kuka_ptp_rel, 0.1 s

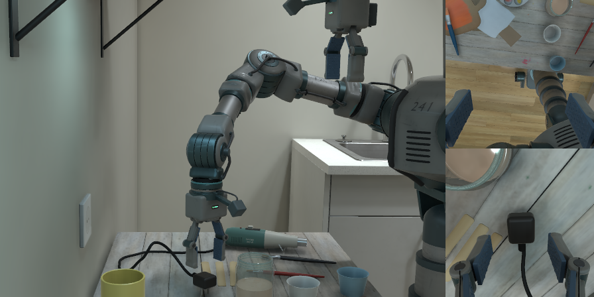R joints 114 4 -128 80 -61 58 -63, 531 10 78, 0 3 -100, 82 57 1, 61. L joints 154 46 -104 111 138 -103 65, 330 195 444, 0 0 -100, 0 -100 0, 96. Torso joints 287. Camera 678 1127 475, -15 -98 -15, -99 15 2

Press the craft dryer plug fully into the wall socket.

R: PTP_REL {A1 -0.96, A2 -0.32, A3 -0.32, A4 -0.58, A5 -0.47, A6 -0.54, A7 0.01}
